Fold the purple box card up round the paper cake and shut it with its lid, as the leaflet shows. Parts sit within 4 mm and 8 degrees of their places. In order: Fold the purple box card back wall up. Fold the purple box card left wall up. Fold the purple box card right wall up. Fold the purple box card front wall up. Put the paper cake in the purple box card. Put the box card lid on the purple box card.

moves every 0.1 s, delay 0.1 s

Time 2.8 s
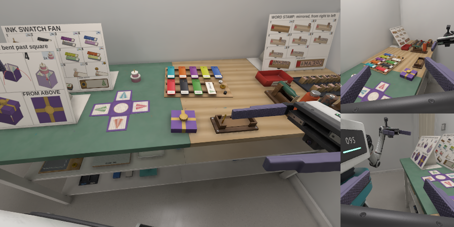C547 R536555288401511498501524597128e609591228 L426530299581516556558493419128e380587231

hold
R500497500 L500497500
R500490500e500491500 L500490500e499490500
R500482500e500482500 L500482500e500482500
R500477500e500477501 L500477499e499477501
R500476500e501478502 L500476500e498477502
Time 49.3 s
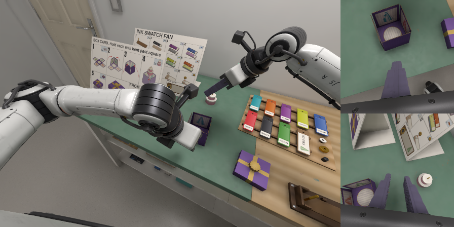C547 R537584357462583542573500568028e607549273 L511600310528591530581495441000e421553309

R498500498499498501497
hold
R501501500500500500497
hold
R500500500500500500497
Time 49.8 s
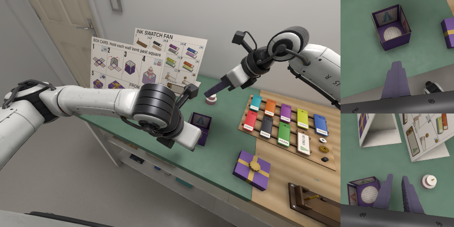C547 R536584355460583540571500570022e608549272 L511600310528591530581495441000e421553309

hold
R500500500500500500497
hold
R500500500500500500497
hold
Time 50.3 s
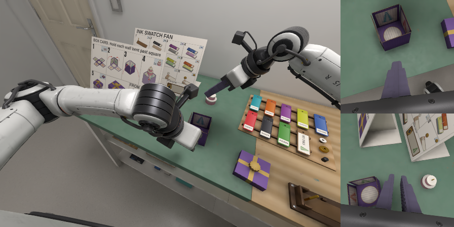C547 R536583355460583540571500570013e608549272 L511600310528591530581495441000e421553309

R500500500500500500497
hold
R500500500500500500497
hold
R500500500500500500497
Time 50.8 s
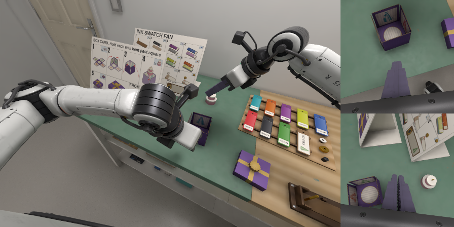C547 R536583355460583540571500571003e608549272 L511600310528591530581495441000e421553309

R501501503500501500513
R504505509499504499500
R509510518498507499533
R514515528497511499500
R518518536497515498540
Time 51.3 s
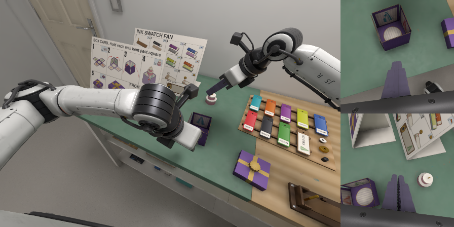C547 R539587361464584541576501565014e606549274 L511600310528591530581495441000e421553309

R520520540497518497527
R521521540496519497519
R520520539496518497500
R518517533497516497500
R513512523498512498500
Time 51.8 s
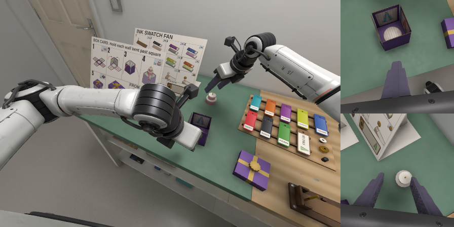C547 R550597382482589542593501537063e592548283 L511600310527591530581495441000e421553309

R508507514500508498500
R503503507
hold
hold
R501500500500500500500
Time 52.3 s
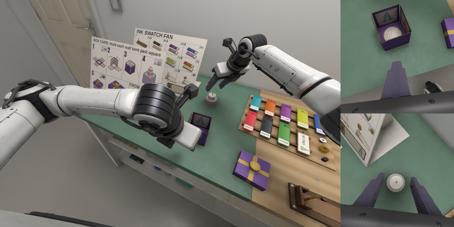C547 R553600387488589543596500528063e584546287 L511600310528591530581495441000e421553309

hold
R500501500500500500497
R499505500500500500496
R499511500
R500517500500500500497
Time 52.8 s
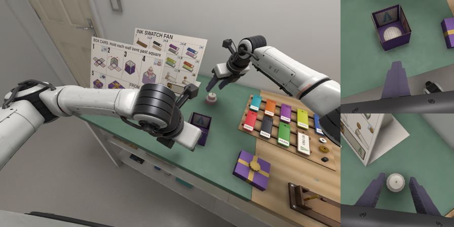C547 R553602387488589543596500528059e584547287 L511600310528591530581495441000e421553309

R500520500
R500519499500500500497
R499515500
R500511500500500500497
R500507500
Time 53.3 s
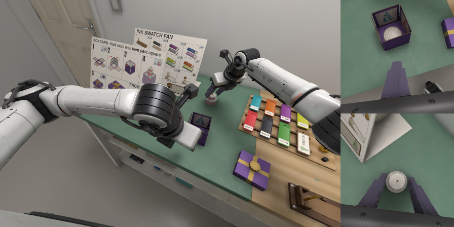C547 R553611387488590543596500528050e583551286 L511600310528591530581495441000e421553309

R500502500500500500497
hold
R500500500500500500497
hold
R500500500500500500497
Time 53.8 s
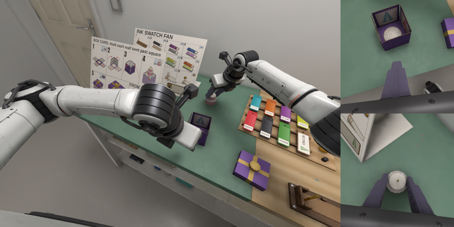C547 R553612387488590543596500528044e583552286 L511600310528591530581495441000e421553309

hold
R500500500500500500497
hold
R500500500500500500497
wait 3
R500495500
